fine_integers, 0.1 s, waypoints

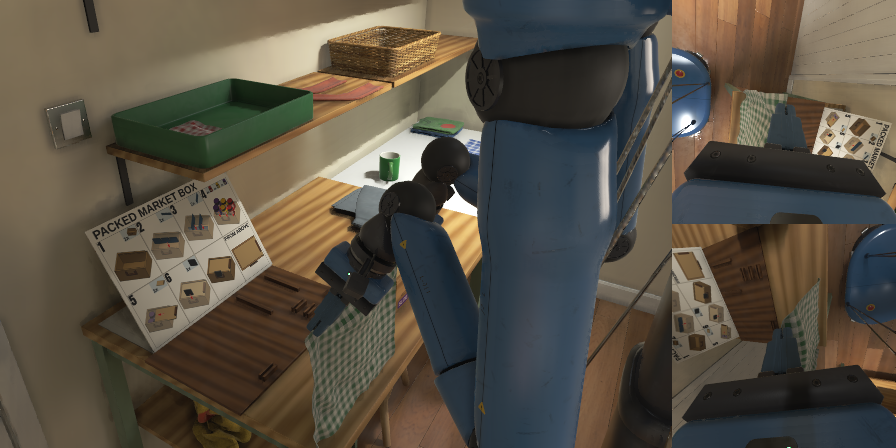R 344 -96 296, 39 0 -92, -92 0 -39, 2. L 342 137 305, 44 30 -85, 89 0 46, 2. Base. Camera 3 654 815, 45 -75 -48, -86 -52 0
34406,-9609,29646,-20021,19932,-4073,171,34245,13654,30481,19791,21255,8129,174,0,0,0

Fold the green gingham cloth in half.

35261,-9090,28646,-20201,20120,-3769,0,35100,14172,29481,19852,21300,8039,0,-3,55,0
